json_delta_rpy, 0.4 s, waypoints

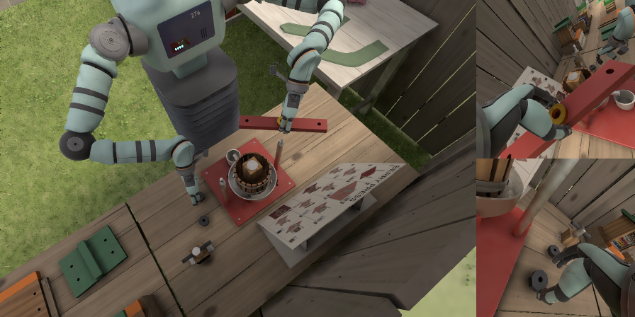R 431 -254 59, 0 0 -100, 90 -43 0, 52, tips 13 7 104, 18 71 105, 3 72 105. L 472 90 267, -9 -9 -99, -75 66 1, 35, tips 13 -15 104, 17 -62 105, 3 -62 105. Base. Camera 789 -261 966, -38 21 -90, 57 82 -5

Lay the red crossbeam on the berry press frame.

{"right": {"position": {"x": -0.1, "y": -0.7, "z": 0.0}, "rotation": {"roll": 0.1, "pitch": 0.0, "yaw": 0.0}, "thumb": {"thumb_x": 0.5, "thumb_y": 0.4, "thumb_z": 0.0}, "index": {"index_x": 0.0, "index_y": -0.2, "index_z": 0.0}, "middle": {"middle_x": -0.1, "middle_y": 0.5, "middle_z": 0.0}}, "left": {"position": {"x": 14.2, "y": -61.8, "z": 49.6}, "rotation": {"roll": -0.1, "pitch": 0.4, "yaw": 16.4}, "grip": 0.24, "thumb": {"thumb_x": 0.0, "thumb_y": -21.0, "thumb_z": -5.0}, "index": {"index_x": -0.4, "index_y": 13.7, "index_z": -3.1}, "middle": {"middle_x": 0.3, "middle_y": 7.4, "middle_z": -2.1}}}
